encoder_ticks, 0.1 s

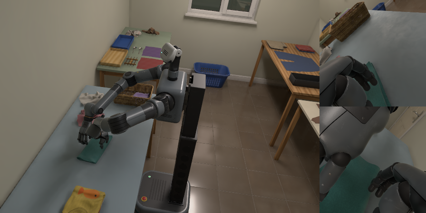R joints 72 13 -84 65 92 -38 -24, 565 168 855, 0 -1 -100, 13 99 -1, 43, tips 17 17 123, 26 77 125, 6 77 124, -15 77 121. L joints 74 74 -103 112 126 -33 -72, 446 180 854, 0 0 -100, 6 100 0, 43, tips 17 -17 124, 26 -77 125, 6 -77 124, -15 -77 121. Torso joints 710. Base. Camera -18 1423 2098, 7 -82 -57, -98 -15 9
2869,2199,1091,2790,3096,1613,1773,43,17,17,123,26,77,125,6,77,124,-15,77,121,2893,2885,880,3323,3482,1676,1233,43,17,-17,124,26,-77,125,6,-77,124,-15,-77,121,710,0,0,2048

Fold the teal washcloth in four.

2868,2197,1090,2789,3095,1614,1774,43,17,17,123,26,77,125,6,77,124,-16,77,121,2890,2881,882,3317,3484,1675,1230,43,17,-17,124,26,-77,125,6,-77,124,-15,-77,121,710,0,0,2048
